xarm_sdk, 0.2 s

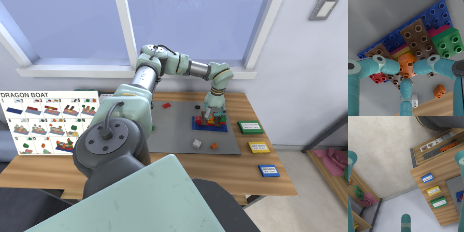R 426 -153 382, 0 0 -100, 0 100 0, 142, tips 0 -82 147, 71 41 147, -71 41 147. L 495 415 78, -1 -1 -100, 79 -62 0, 23, tips 0 20 132, 17 -9 133, -17 -9 132. Base. Head 59 46. Camera 67 71 611, 35 60 -72, 86 -51 0
right.set_servo_cartesian([425.7, -153.2, 382.4, -180.0, -0.1, -180.0])
right.set_gripper_position(850)
right.move_thumb(0.0, -81.8, 146.7)
right.move_index(70.7, 40.8, 146.7)
right.move_middle(-70.7, 40.8, 146.7)
left.set_servo_cartesian([495.2, 414.8, 78.2, -180.0, 0.8, 52.0])
left.set_gripper_position(135)
left.move_thumb(0.0, 19.5, 132.2)
left.move_index(16.5, -8.9, 132.5)
left.move_middle(-17.2, -9.4, 132.0)
base.move(0.0, 0.0, 0.0)
head.move(59.3, 46.0)

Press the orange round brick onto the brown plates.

right.set_servo_cartesian([425.7, -153.3, 382.4, -179.9, -0.1, -180.0])
right.move_index(70.7, 40.8, 146.8)
left.set_servo_cartesian([496.2, 415.8, 77.8, -180.0, 0.8, 52.0])
left.set_gripper_position(44)
left.move_thumb(0.0, 15.9, 130.3)
left.move_index(11.7, -6.1, 129.8)
left.move_middle(-12.1, -6.4, 128.4)
